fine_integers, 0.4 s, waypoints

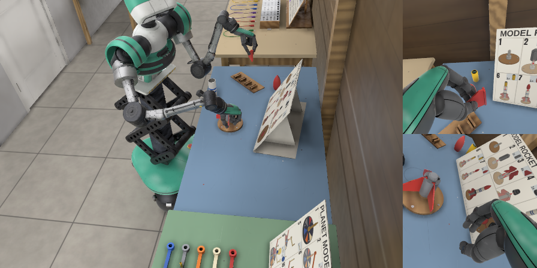R 572 -180 143, 1 0 -100, 39 92 0, 23, tips 15 28 124, 24 66 126, 6 66 126, -10 40 66, -22 39 59. L 481 242 260, 30 -30 -91, -72 -69 -1, 0, tips 14 -40 124, 24 -54 125, 6 -54 124, -10 -43 56, -22 -42 51. Base. Camera 1163 -1250 1193, -43 61 -67, 86 50 -10
57196,-17951,14341,6258,30727,21,2346,1488,2761,12422,2415,6600,12591,641,6612,12557,-969,3985,6587,-2152,3918,5946,48077,24194,25994,26811,-11520,6020,0,1444,-4027,12434,2353,-5429,12530,642,-5408,12450,-1025,-4277,5592,-2198,-4197,5071,0,0,0

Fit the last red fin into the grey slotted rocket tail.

57219,-17953,14398,6258,30720,23,2340,1498,2740,12425,2412,6603,12590,638,6615,12554,-972,3977,6588,-2085,3950,5869,49265,17561,24275,23008,-16749,5262,0,1450,-4855,12174,2261,-5003,12323,591,-4851,12168,-1061,-4227,5573,-2157,-4197,5059,2,-16,-2
